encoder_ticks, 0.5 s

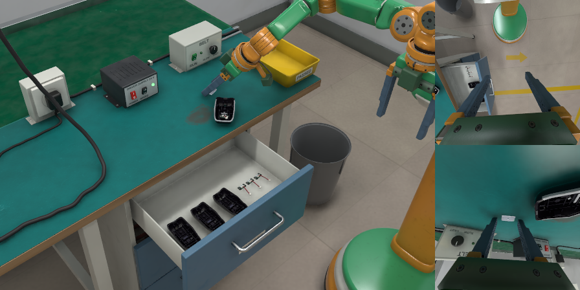R joints 17 91 -38 90 50 -60 87, 329 -559 181, 22 -57 -79, 94 35 1, 46. L joints 112 -4 -76 85 -68 103 -85, 274 -53 353, 0 0 -100, 0 100 0, 80. Torso joints 675. Camera 1041 244 961, -50 -54 -68, -75 66 2
2238,3085,1616,3069,2616,1367,3042,46,3328,2001,1186,3016,1273,3225,1077,80,675

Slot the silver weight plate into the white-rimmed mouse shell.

2242,3093,1621,3076,2631,1358,3036,0,3328,1999,1185,3012,1273,3225,1075,80,674
